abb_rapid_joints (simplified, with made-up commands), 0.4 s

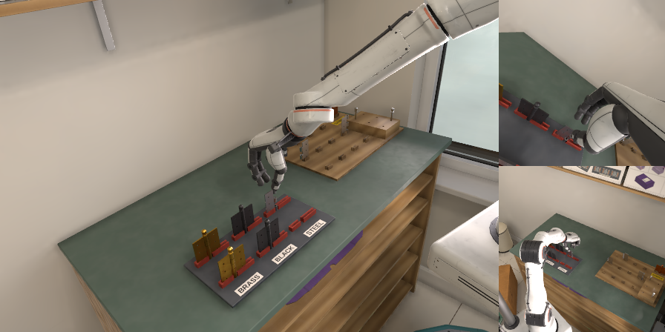R joints -40 15 113 -60 29 64, 568 356 117, 7 -1 -100, 98 20 7, 23, tips 21 44 176, 34 88 178, 9 88 178, -15 58 87, -31 55 79. Torso joints 526. Base. Camera -154 782 671, 76 -39 -51, -51 -85 -11
MoveAbsJ [-40.5,14.8,112.7,-60.0,28.8,64.5], v10, fine, tool0;
g_MoveTo 22.7;
Set_thumb [21.5,44.2,176.3];
Set_index [34.0,88.1,178.2];
Set_middle [9.4,88.1,177.8];
Set_ring [-14.5,58.1,86.5];
Set_little [-30.6,55.2,78.8];
Set_torso [526.0];
Set_base [0.0,0.0,0.0];

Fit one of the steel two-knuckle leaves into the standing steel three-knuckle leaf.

MoveAbsJ [-30.2,13.6,113.5,-49.1,21.4,49.9], v300, fine, tool0;
g_MoveTo 23.4;
Set_thumb [21.5,43.3,176.3];
Set_index [34.0,88.4,178.3];
Set_middle [9.4,88.4,177.8];
Set_ring [-13.6,56.4,92.3];
Set_little [-30.3,56.0,83.7];
Set_base [-0.3,0.2,0.0];
